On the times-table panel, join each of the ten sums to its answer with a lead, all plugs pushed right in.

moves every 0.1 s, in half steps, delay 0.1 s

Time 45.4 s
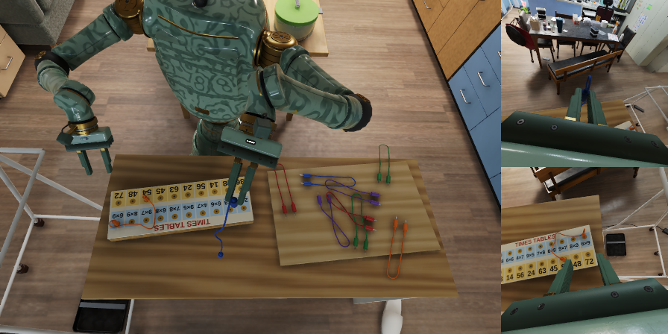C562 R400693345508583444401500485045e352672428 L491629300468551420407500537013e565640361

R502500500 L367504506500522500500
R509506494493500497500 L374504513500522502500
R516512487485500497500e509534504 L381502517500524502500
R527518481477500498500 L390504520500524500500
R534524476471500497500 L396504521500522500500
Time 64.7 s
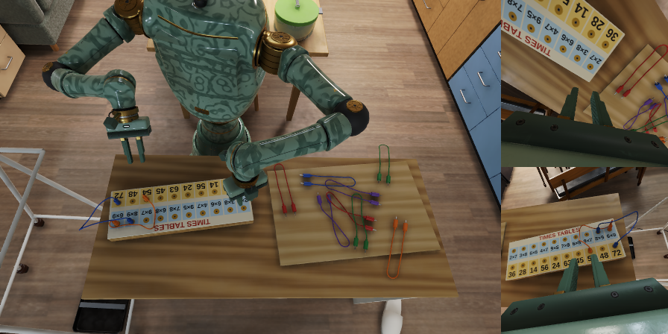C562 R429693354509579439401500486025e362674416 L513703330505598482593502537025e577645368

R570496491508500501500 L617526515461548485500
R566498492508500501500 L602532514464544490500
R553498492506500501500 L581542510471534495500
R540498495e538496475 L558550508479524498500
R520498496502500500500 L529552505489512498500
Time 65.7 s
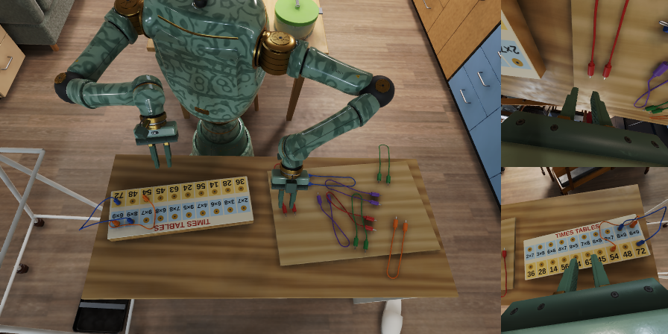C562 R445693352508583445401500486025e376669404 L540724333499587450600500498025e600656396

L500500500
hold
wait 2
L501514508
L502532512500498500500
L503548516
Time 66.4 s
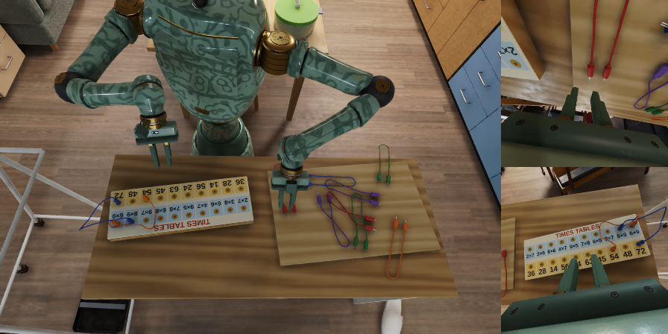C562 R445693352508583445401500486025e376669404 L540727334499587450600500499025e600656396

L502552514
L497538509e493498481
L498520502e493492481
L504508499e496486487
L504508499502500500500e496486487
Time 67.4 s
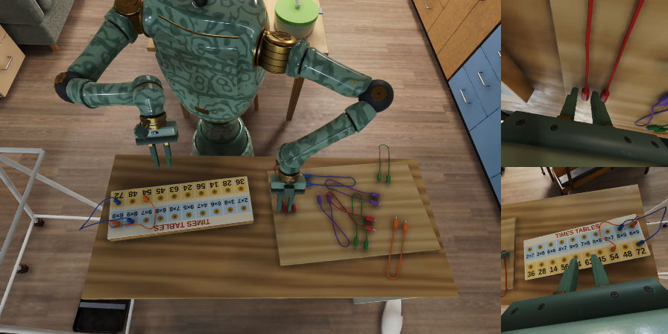C562 R445693352508583445401500486025e376669404 L541738336500587450600500499013e597654391

hold
hold
hold
R500500500500500500520 L500496500
L498486500
L498468502500498500500
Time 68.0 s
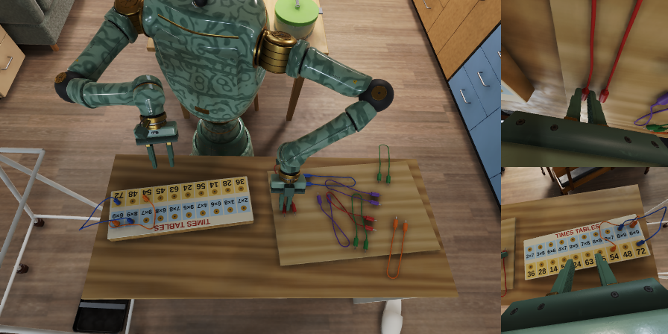C562 R445693352508583445401500486045e376669404 L541737336499587451600500499012e598654392

R500498502 L498440502502494500500
L500414500506490499500
L502392500514482499500
L502382500523470502500e494482487
Re502502498 L500376500532458506500e481470463
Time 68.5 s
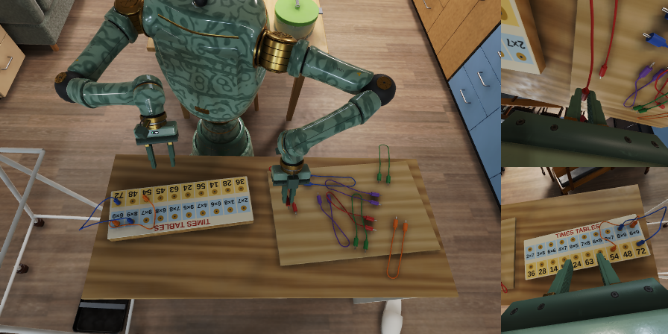C562 R445693352508583445401500486045e376669404 L541712336505591460599500514012e599653395

L495372497541448511500
L488374490546442518500
L478372478547436526500
L465370464546432532500
L455370451541432537500
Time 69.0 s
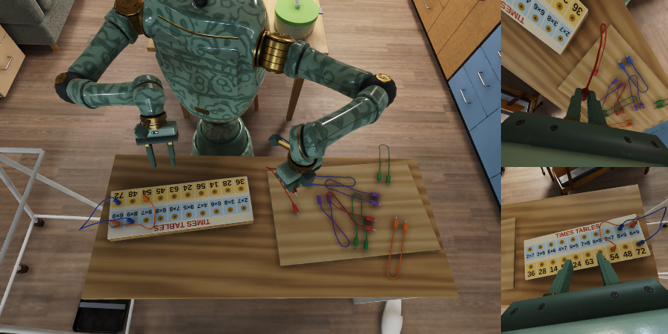C562 R445693352508583445401500486045e376669404 L537677331496600503576501565012e588638380

L443370441536432542500
L431372435529434546500
L417376434521436549500
L405382436517440552500
L392394440514448554500
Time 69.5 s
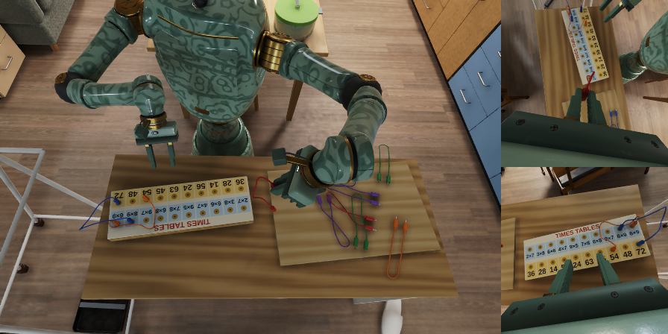C562 R445693352508583445401500486045e376669404 L516643314448585513524500597012e569628367

R502502498496500501500 L386418452508458553500
R504508491489500498500 L389446469503470548500
R507514484483500497500 L394466485502480544500e493536483
R510522476475500496500 L400484498500490535500e494532487
R511526472471500495500 L406494509500496524500
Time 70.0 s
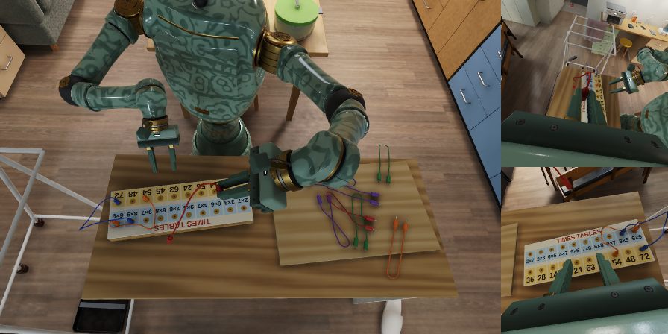C562 R447696348509575435401500486045e376677406 L487629307417556500500500600012e563635361

R511526470469500495500 L411498516501498516500
R511524470467498496500 L419500523
R511524472467498496500 L429500525
R510522474471500495500 L438500527500500502500
R509518480477500496500 L448500526
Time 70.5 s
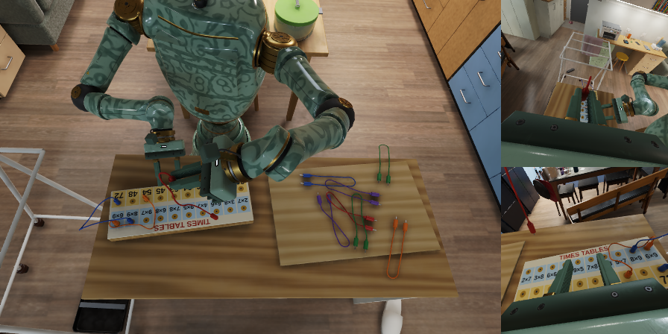C562 R450703339512553416401500486045e377689411 L465629313414550500499500600012e557638358

R506512487486500499500 L456500524
R503506495494500499500 L465498521
L475498517
L484498511
L491500508
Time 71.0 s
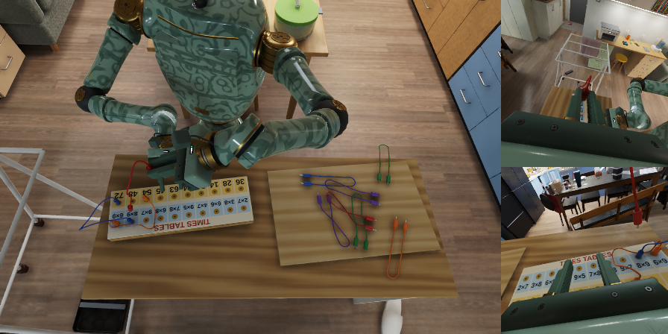C562 R451705337512547413401500486045e378691412 L457629317414550500499500600012e554637357

hold
hold
hold
hold
hold
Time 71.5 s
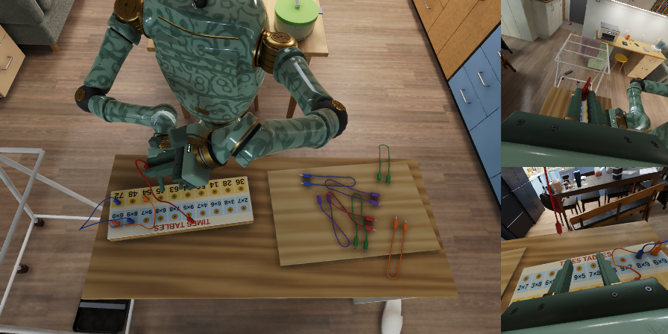C562 R451705337512547413401500486045e377691412 L456630318413550500499500600012e554638357

hold
hold
hold
hold
hold
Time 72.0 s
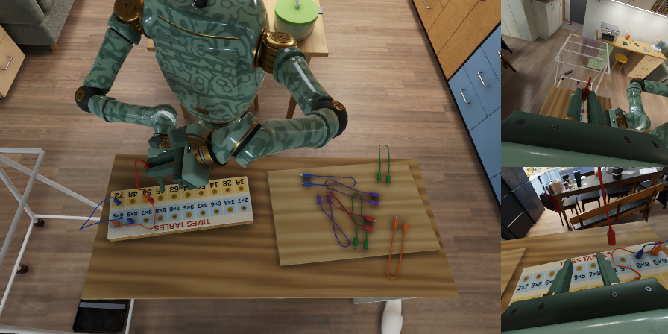C562 R450705337512547413401500486045e377691412 L456630318413550500499500600012e554638357

hold
hold
hold
hold
hold
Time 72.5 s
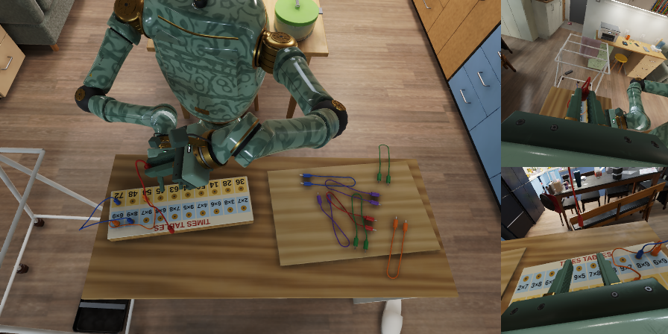C562 R451705337512547413401500486045e377691412 L456630318413550500499500600012e554638357

hold
hold
hold
hold
hold
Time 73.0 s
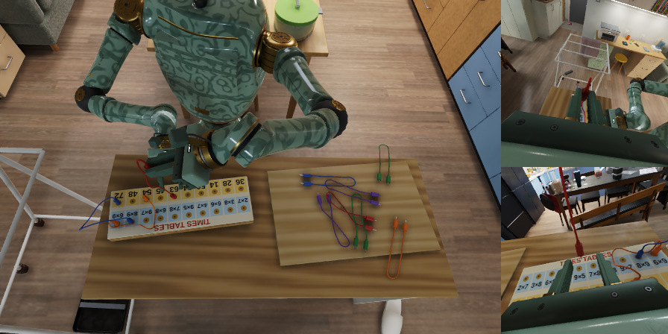C562 R451705337512547413401500486045e377691412 L456630318413550500499500600012e554638357

hold
hold
hold
hold
hold
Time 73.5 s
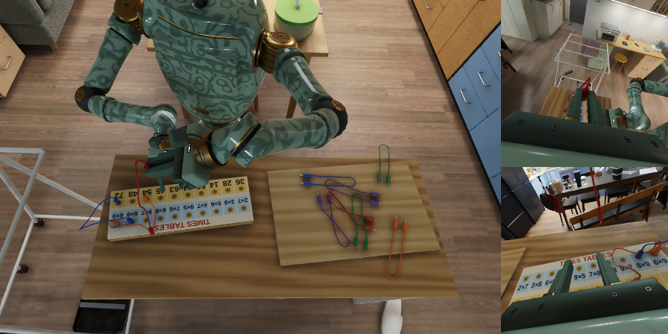C562 R451705337512547413401500486045e377691412 L456630318413550500499500600012e554638357

hold
hold
hold
hold
hold
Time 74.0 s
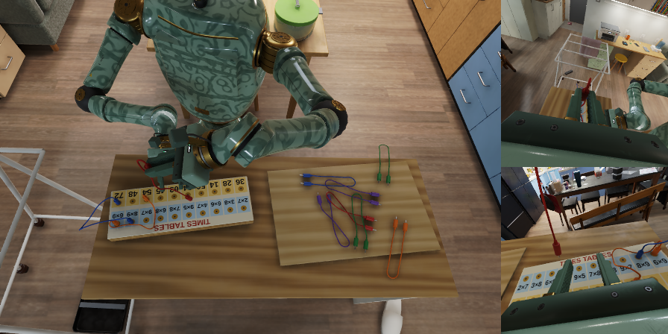C562 R451705337512547413401500486045e377691412 L456630318413550500499500600012e554638357

hold
hold
hold
hold
hold
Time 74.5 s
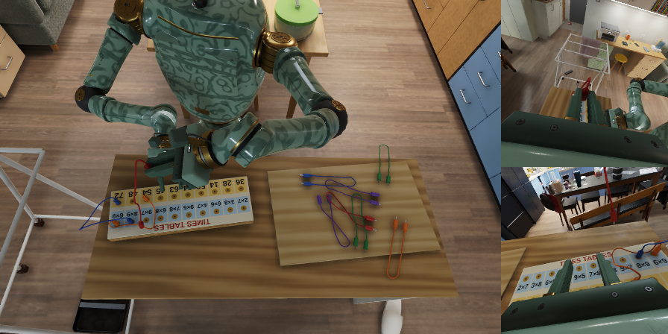C562 R451705337512547413401500486045e377691412 L456630318413550500499500600012e554638357

hold
hold
hold
hold
hold
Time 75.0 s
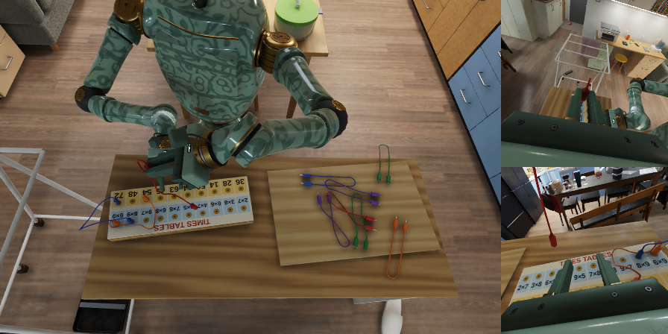C562 R451705337512547413401500486045e377691412 L456630318413550500499500600012e554638357

hold
hold
hold
hold
hold
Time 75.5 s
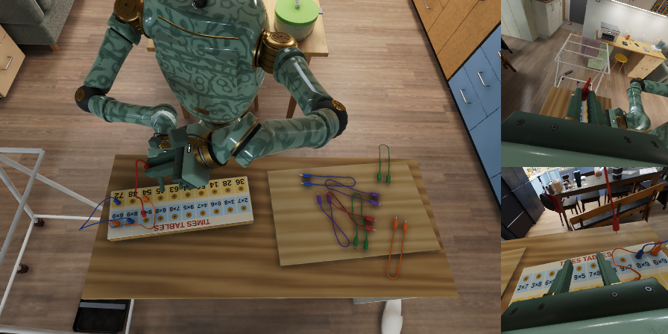C562 R451705337512547413401500486045e377691412 L456630318413550500499500600012e554638357

hold
hold
hold
hold
hold
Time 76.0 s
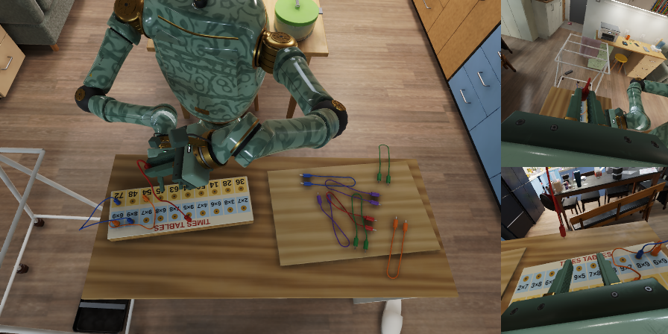C562 R451705337512547413401500486045e377691412 L456630318413550500499500600012e554638357

hold
hold
hold
hold
hold
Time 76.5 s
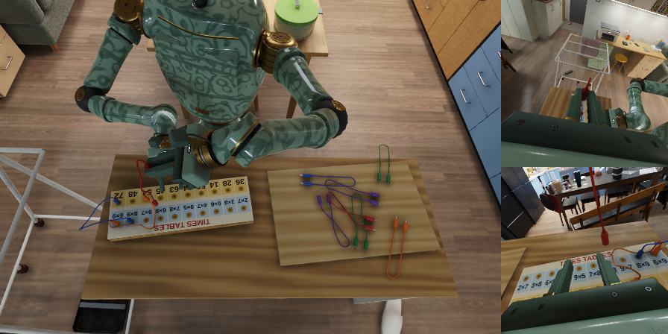C562 R451705337512547413401500486045e377691412 L456630318413550500499500600012e554638357

hold
hold
hold
hold
hold
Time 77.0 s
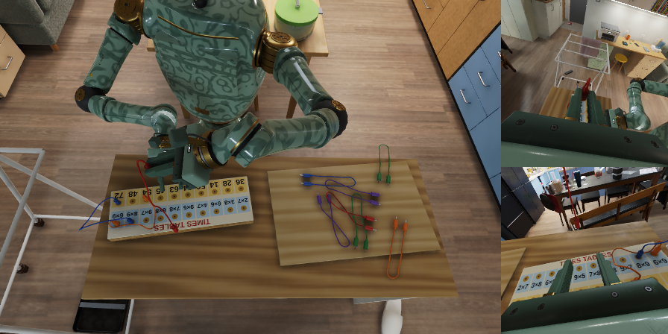C562 R451705337512547413401500486045e377691412 L456630318413550500499500600012e554638357

hold
hold
hold
hold
hold
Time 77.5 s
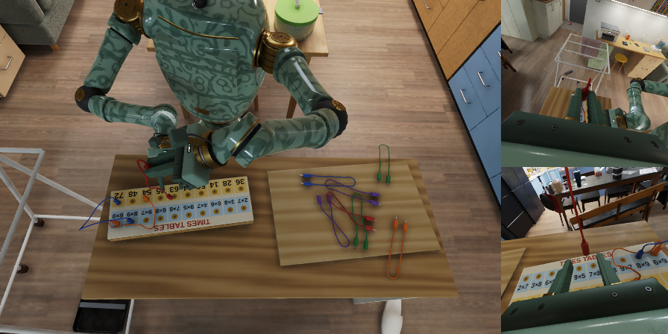C562 R451705337512547413401500486045e377691412 L456630318413550500499500600012e554638357

hold
hold
hold
L499516506
L498534513
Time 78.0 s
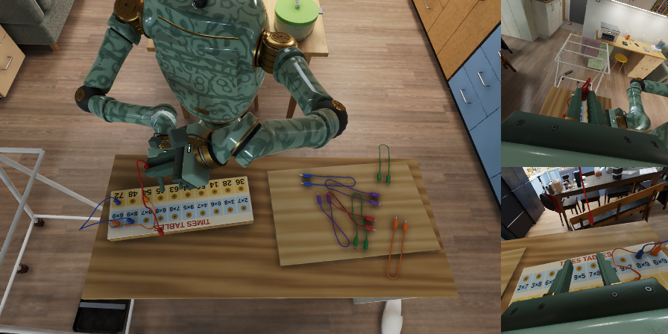C562 R450705337512547413401500486045e377691412 L456631318413550499499500600012e554638357

L497550519
L498560521
L498564523
L498560521
L497548517
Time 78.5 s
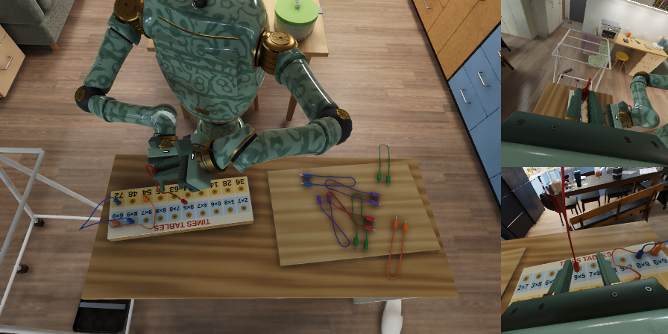C562 R451705337512547413401500486045e377691412 L455647323413550499499500600012e560648358

L499534514
L499518508
hold
L500498502
hold
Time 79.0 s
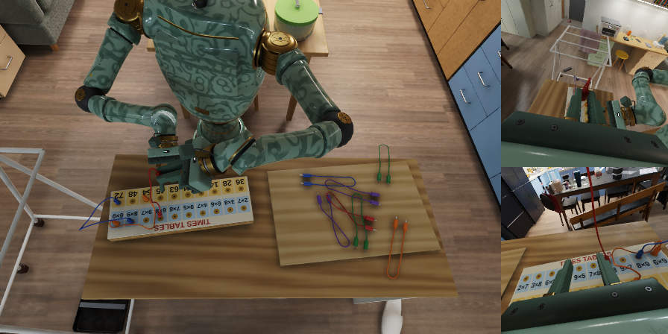C562 R450705337512547413401500486045e377691412 L455652325413550500499500600012e562650359

hold
hold
L500496500
L500494500
L500492502
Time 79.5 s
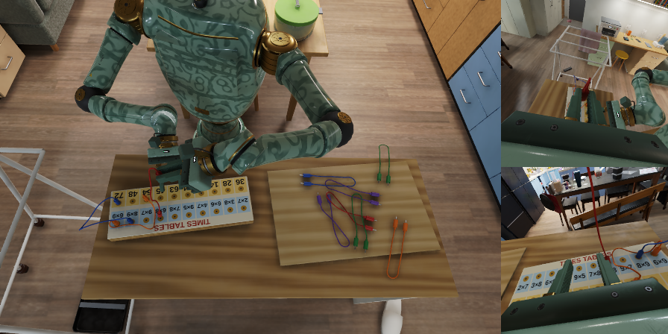C562 R451705337512547413401500486045e377691412 L455652325413550500499500600012e562650358

L500492502
L500492502
L500492502
L500490502
L500488500498500500500
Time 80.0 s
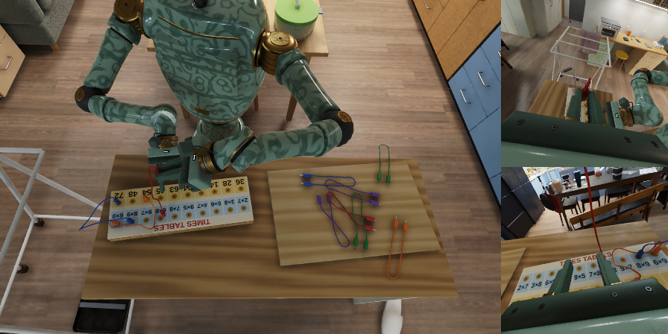C562 R451705337512547413401500486045e377691412 L455650325413550500499500600012e561649358

L500484498
L501478496
L501472494
L501466492
L502460489
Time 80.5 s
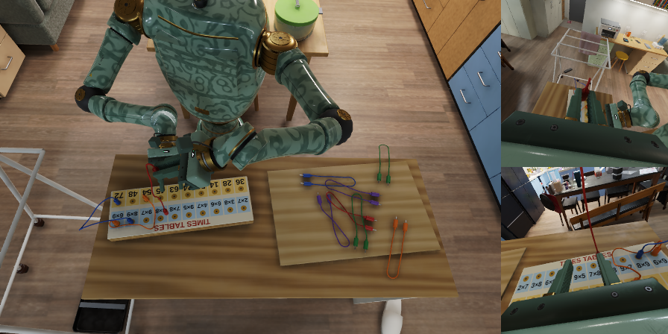C562 R451705337512547413401500486045e377691412 L455643323413550499500501600012e559646358

L502456489
L502456489
L502458489
L503466491
L502474489
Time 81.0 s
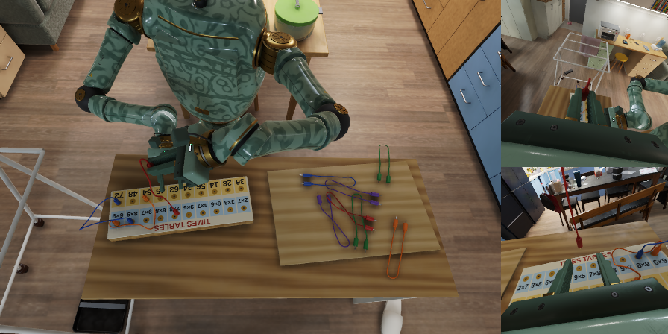C562 R450705337512547413401500486045e378691412 L456632320413550499500501600012e555640357

L502482489
L502490489
L501494494
hold
hold
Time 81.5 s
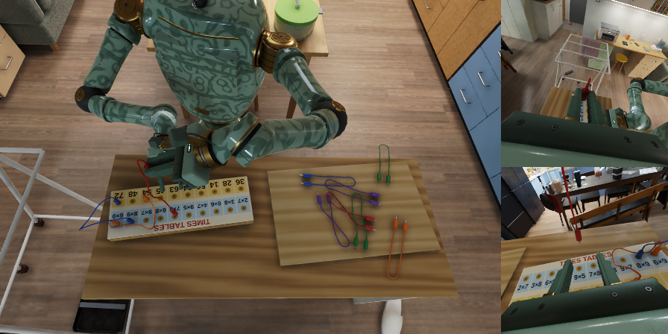C562 R451705337512547413401500486045e377691412 L456629318413550499499501600012e553638357

hold
hold
hold
hold
hold
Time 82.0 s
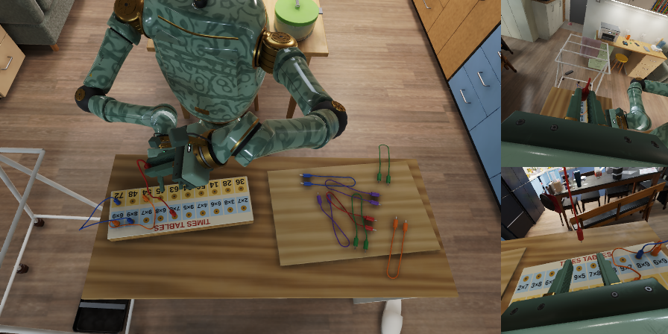C562 R451705337512547413401500486045e377691412 L456629318413550499499501600012e554638357

hold
hold
hold
hold
hold
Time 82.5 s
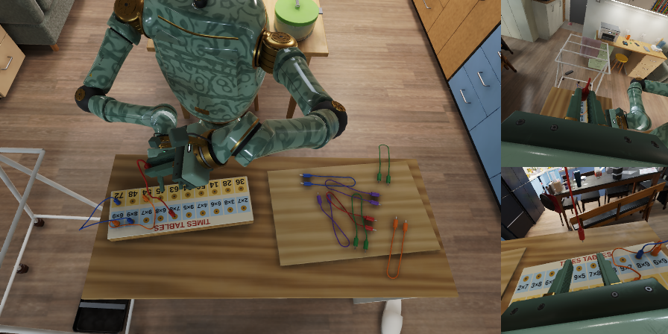C562 R451705337512547413401500486045e377691412 L456629318413550499499501600012e554638357

hold
hold
hold
R502494487498500500500
R503488471
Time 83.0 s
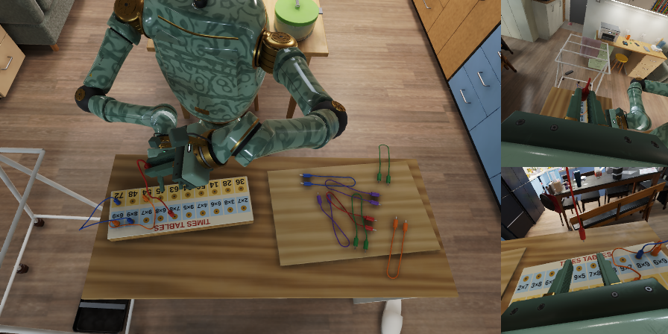C562 R451704336512547412401500486045e378690412 L456629318413550499499501600012e554638357

R504482455498500498500
R506482442496498499500
R507492438
R508504442
R506510456
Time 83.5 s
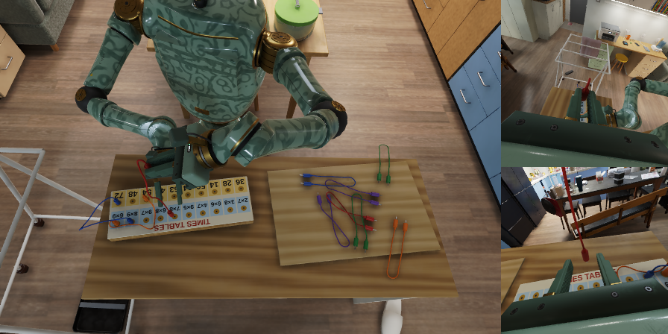C562 R452702321513545412401500485045e383685406 L456629318413550499499501600012e554638357

R505510473500500500460
R502506487500500498460
R500500498498500498470
hold
hold
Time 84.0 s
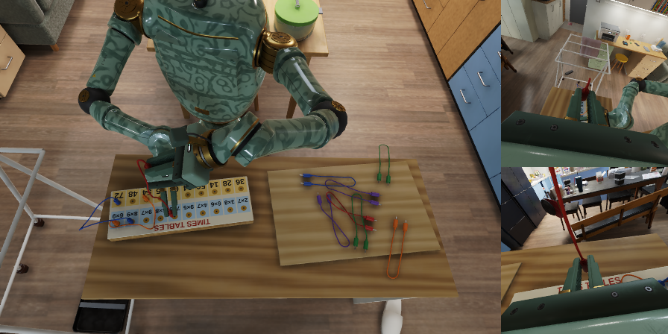C562 R453704317513544411401500485013e385685405 L456629318413550499499501600012e554638357

hold
R501500504 L498502500
R495498519 L488514502
R489496539502500502500 L478528502
R483496564 L464546504
R478500583502500500500 L450562505
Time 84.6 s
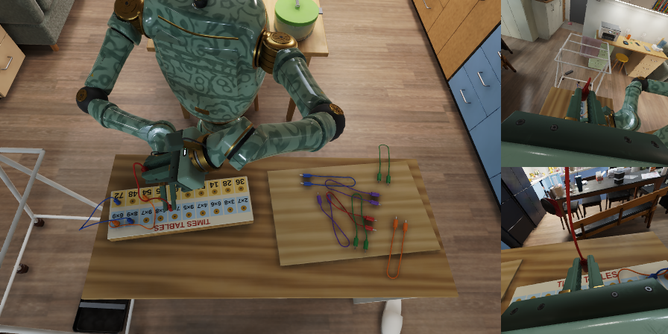C562 R451703325513545412401500485013e380687408 L451636318413550499499501600012e552641356

R479522585 L438576505
R482550579504500499500 L430590505
R488568547 L425596503
R497574515 L425598503
R500560502 L425598503e450540493
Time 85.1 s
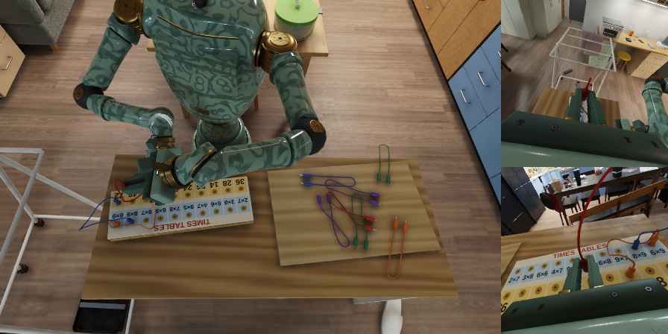C562 R447717341513547413401501485013e373696419 L432661319413550500500500600012e541653352

R502540502 L425598503
R500520502 L428596505
L432592504
L442574502500498500500
L454562502
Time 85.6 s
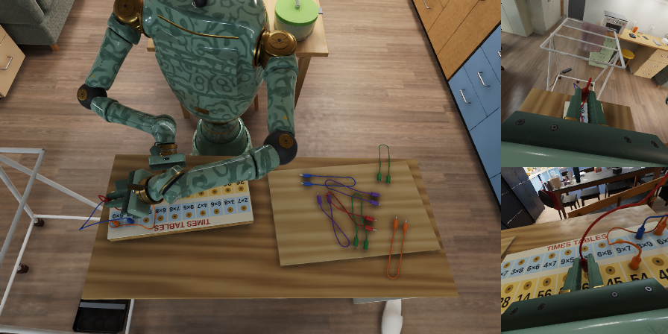C562 R447722341513547413401501485013e374697420 L414685320413550500500500600012e528663352

L466544502500500500500
L478530502
L488514500
L496504501
hold
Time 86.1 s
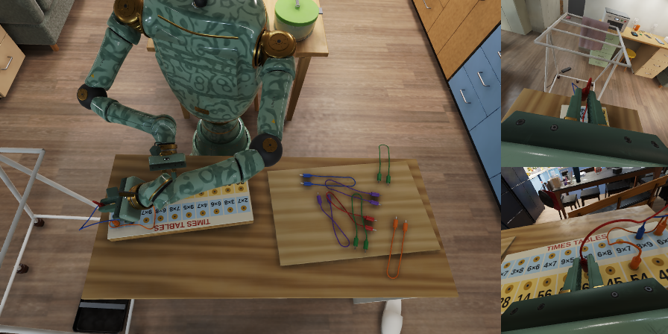C562 R447722341513547413401501485013e374697420 L407694321413550500500500600012e519669353

hold
R500502502
R503504504498500500500
R503506504
R500508502
R500510500
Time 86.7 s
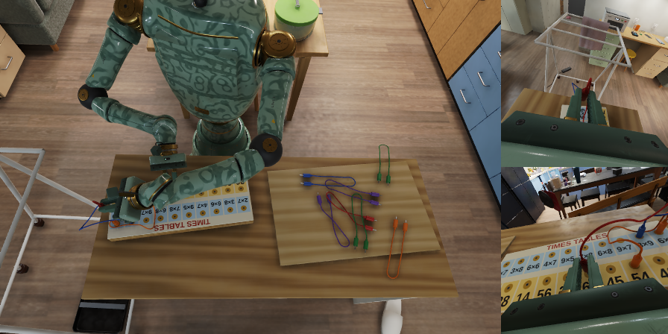C562 R447723341513546412401500485013e374698421 L407694321413550500500500600012e519669353

R500510500
R500510502
R500510502
R500512502
R500514500
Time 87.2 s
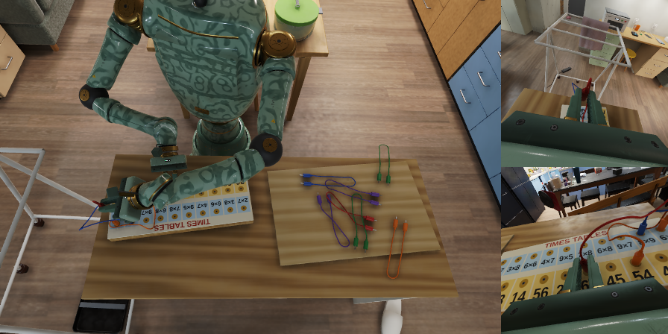C562 R447726341513545412401500485013e375699422 L407694321413550500500500600012e519669353

R500514502
R500518500
R500522500
R500522500
R500522500
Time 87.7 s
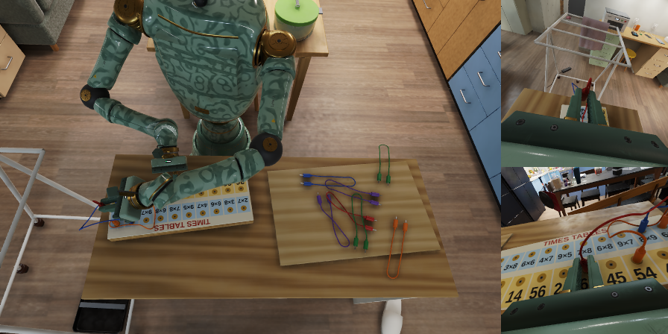C562 R447728341513545411401500485013e375700422 L407694321413550500500500600012e519669353

R500528500
R500532500
hold
hold
R500518502508500501500
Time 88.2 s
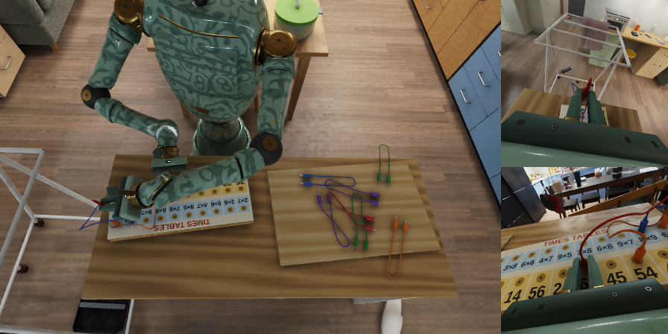C562 R447728341513542410401500485013e375701423 L407694321413550500500500600012e519669354

R500504502508500501512
R500502502
hold
hold
R500496502 L500502502
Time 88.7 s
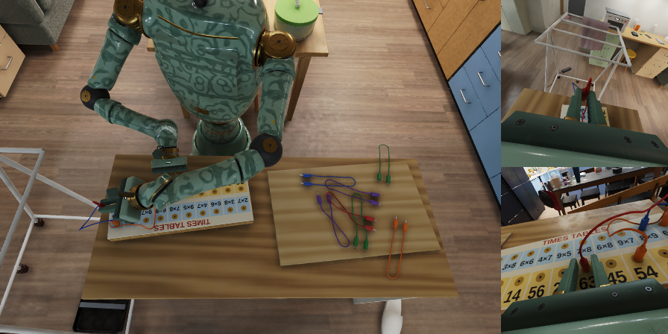C562 R447728341513545412401501485025e375700422 L407694321413550500500500600012e519669353

R499486514 L493514505
R495474531 L486526511
R490454547506500501500 L485542519
R484434556515500503500 L494556521
R480416558521502504500 L536552508500500502500
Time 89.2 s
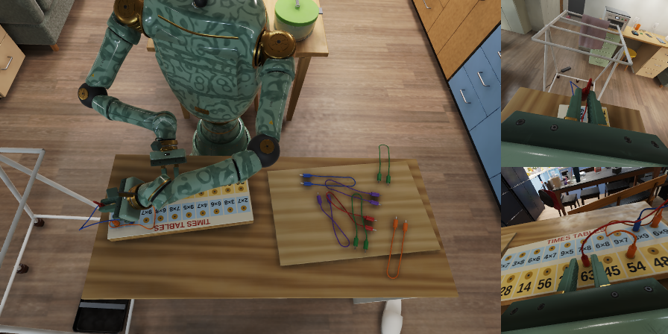C562 R445720349513549414401501485025e370698424 L404701324413550500500500600012e518674355

R480406558527502505500 L578544494
R483410552527500505500 L596538491
R484420546525500506500 L588542490500500500500
R486442535519500505500 L554548496
R490462524513500504500 L524554500
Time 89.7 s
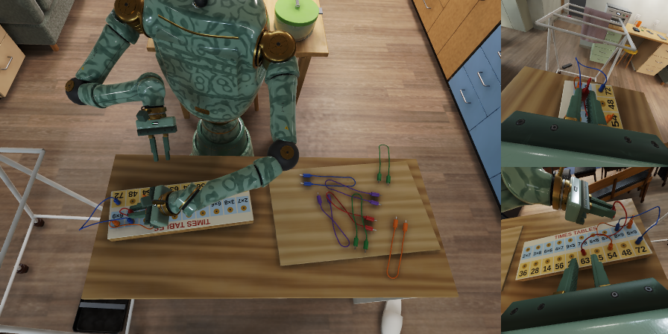C562 R440697363511567427401500485025e368686417 L424714322413549499499500600012e536682357

R494480511 L508546501
L501532504
R500498502 L501516504
hold
hold
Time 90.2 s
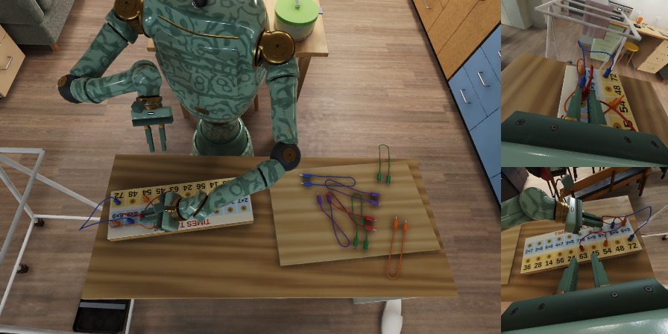C562 R439694366510570430401499485025e368683415 L426723322413549500499500600012e536686359

L500500500
hold
L500502502
L499506504
L499508504
L500510502
L500510502
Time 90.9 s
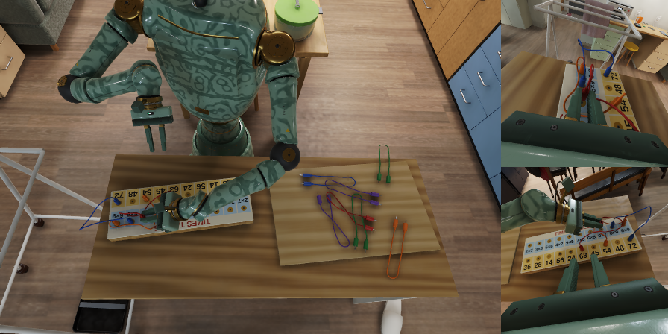C562 R439694366510570430401499485025e368683415 L426725323413549500499500600012e535687359

L500510502
L500510500
L500512500
L500516500
L502518500
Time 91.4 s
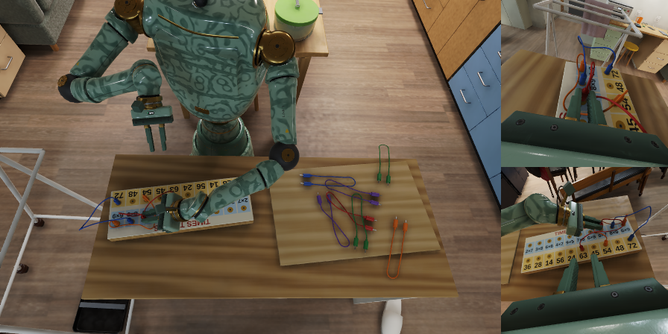C562 R439694366510570430401499485025e368683415 L426727323413548500500500600012e535689360

L502518500
L502522500
R500500498 L502526500
L502530500
L502532500
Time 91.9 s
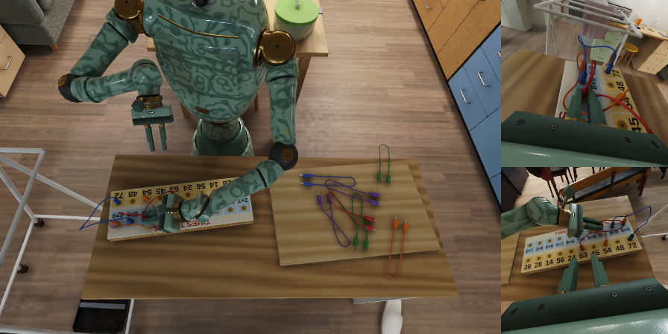C562 R439694366510570430401499485025e368683415 L425728323412547499500500600012e534690361

L502534500
L502530500
L502530500
hold
hold
